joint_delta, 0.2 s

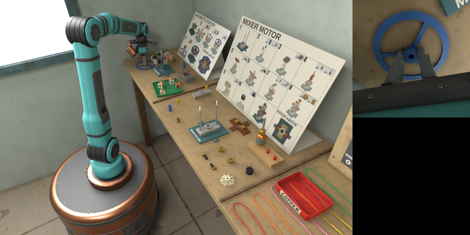R joints -74 7 107 0 66 -110, 233 612 19, 0 0 -100, 7 -100 0, 25. Camera 545 -952 802, -7 78 -63, 100 3 -7

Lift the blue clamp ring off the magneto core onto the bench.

R498500501495499504517
